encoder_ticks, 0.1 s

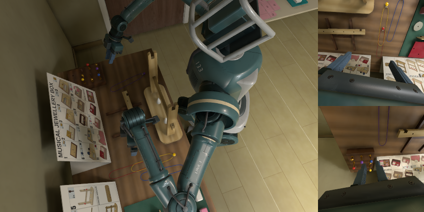R joints 103 33 -118 87 103 -41 4, 580 -98 156, 31 38 -87, -72 69 4, 26. L joints 66 81 -49 134 92 -102 71, 329 325 244, 13 5 -99, -35 94 0, 110. Torso joints 367. Base. Camera 155 563 1097, 11 -43 -90, -98 -21 -2
3218,2418,711,3038,3223,1580,2090,26,2803,2975,1490,3577,3094,883,2861,110,367,0,0,2048

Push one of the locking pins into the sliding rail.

3167,2332,722,2887,3244,1578,2081,26,2803,2976,1490,3577,3095,883,2861,110,367,0,0,2048
